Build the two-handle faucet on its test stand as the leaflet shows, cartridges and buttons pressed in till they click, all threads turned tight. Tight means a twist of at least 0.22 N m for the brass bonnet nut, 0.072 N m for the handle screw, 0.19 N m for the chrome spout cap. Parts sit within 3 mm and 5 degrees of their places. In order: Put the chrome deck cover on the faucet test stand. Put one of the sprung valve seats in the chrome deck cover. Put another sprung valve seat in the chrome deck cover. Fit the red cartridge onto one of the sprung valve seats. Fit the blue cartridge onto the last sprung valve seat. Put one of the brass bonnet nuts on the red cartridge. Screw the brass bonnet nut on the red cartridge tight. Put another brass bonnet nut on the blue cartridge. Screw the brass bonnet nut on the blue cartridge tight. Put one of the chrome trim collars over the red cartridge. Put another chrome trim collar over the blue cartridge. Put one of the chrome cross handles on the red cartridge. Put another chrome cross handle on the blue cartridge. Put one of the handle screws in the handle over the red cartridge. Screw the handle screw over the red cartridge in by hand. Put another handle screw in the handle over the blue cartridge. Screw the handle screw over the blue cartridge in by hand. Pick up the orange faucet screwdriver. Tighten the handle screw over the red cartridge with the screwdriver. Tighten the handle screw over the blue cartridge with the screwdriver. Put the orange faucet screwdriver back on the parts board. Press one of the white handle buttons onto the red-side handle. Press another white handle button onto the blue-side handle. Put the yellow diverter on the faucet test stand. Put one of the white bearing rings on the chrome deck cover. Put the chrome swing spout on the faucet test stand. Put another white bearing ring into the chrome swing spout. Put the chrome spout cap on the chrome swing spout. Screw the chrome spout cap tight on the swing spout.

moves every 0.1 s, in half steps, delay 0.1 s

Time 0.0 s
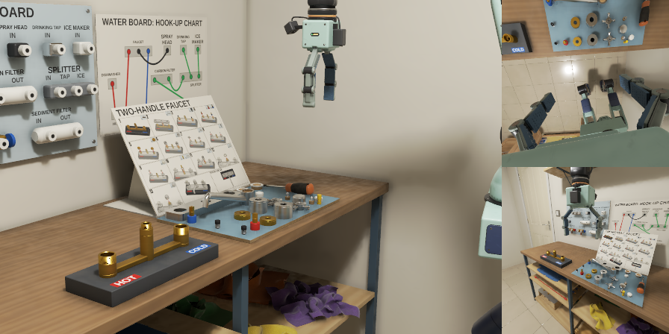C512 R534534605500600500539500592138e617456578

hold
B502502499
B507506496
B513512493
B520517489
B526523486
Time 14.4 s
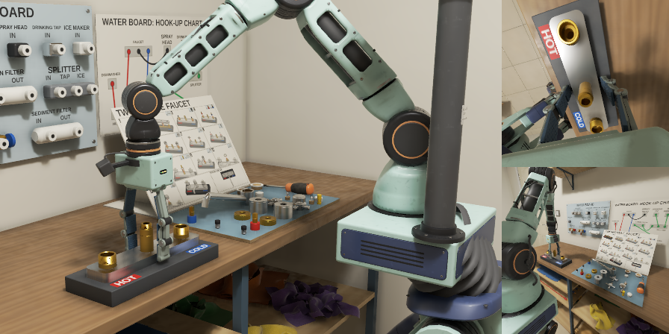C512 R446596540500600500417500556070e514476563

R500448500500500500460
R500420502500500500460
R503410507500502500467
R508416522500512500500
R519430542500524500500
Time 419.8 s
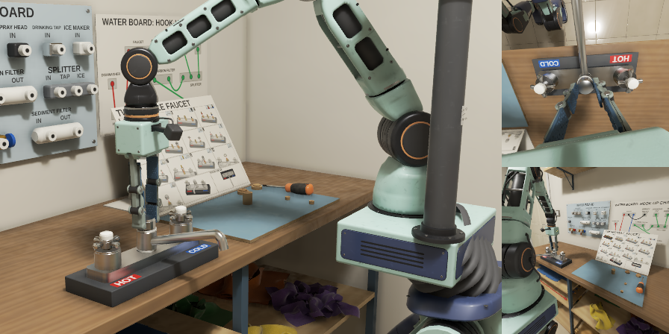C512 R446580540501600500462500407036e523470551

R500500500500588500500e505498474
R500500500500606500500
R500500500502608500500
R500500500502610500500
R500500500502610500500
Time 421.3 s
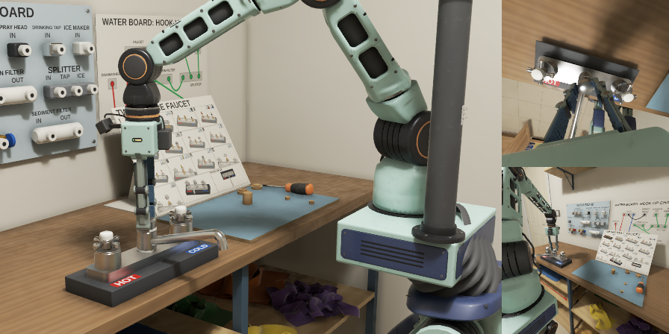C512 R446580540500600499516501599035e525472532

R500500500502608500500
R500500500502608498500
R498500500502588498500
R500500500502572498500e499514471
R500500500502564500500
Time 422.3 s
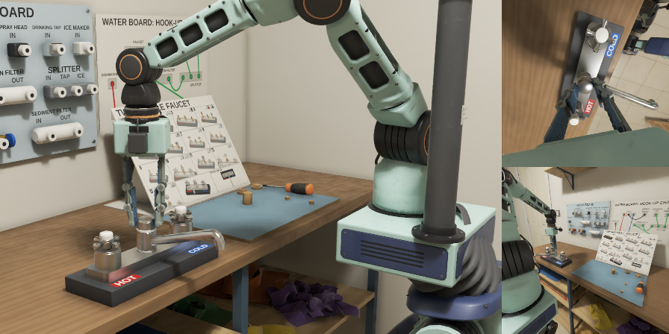C512 R446580540501600500599499489035e524478518

R500500500500536500500e499512484
hold
hold
hold
R500500500500502500511
hold
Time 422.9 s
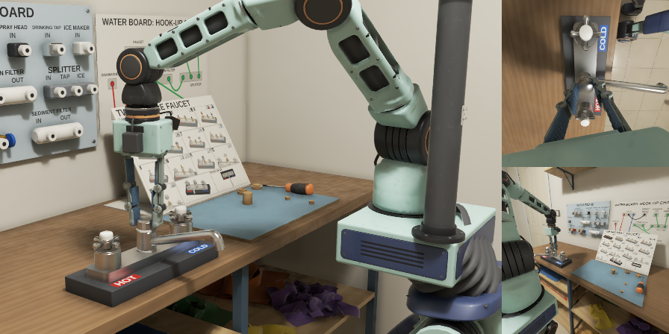C512 R446580540500600500595500469034e525480515

hold
hold
hold
hold
R500476500500500500525
R500448500
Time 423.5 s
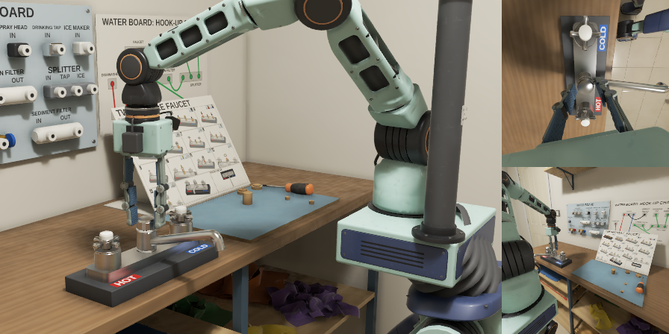C512 R446580540500600499595500468045e525480515

R500424498
R505414495
R523408486
R541416477502500498500
R548440472
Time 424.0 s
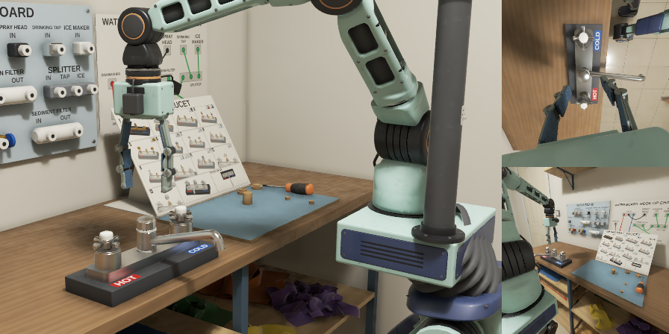C512 R448560538500600499595500468070e532473519

R541462473e549476500
R525482484e527488497
Re507498497
hold
R500500500500500500500
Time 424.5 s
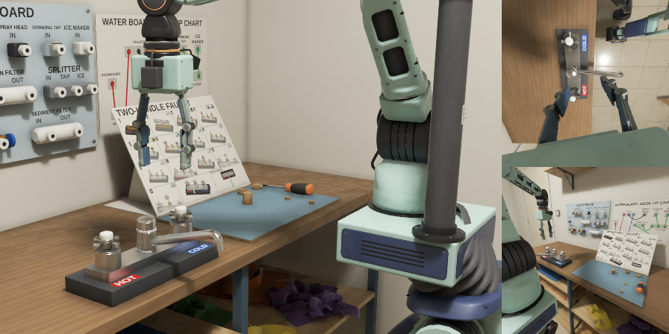C512 R457551533500600500595500468070e542467519

hold
R500500500
hold
hold
hold
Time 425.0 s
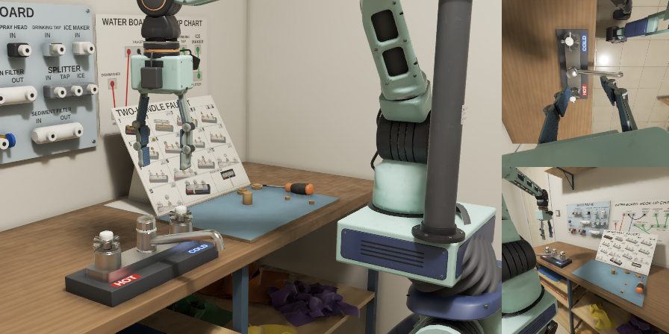C512 R457551533500600500595500468070e542467519

hold
hold
hold
hold
hold
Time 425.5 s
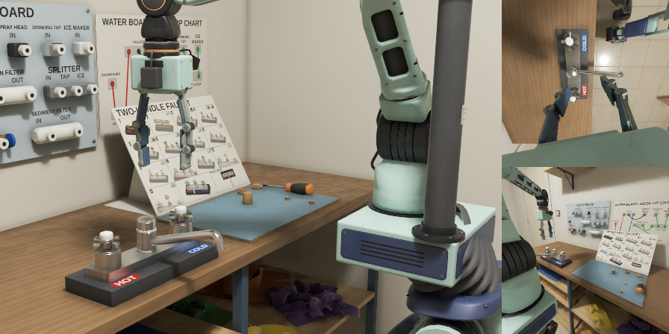C512 R457551533500600500595500468070e542467519

done
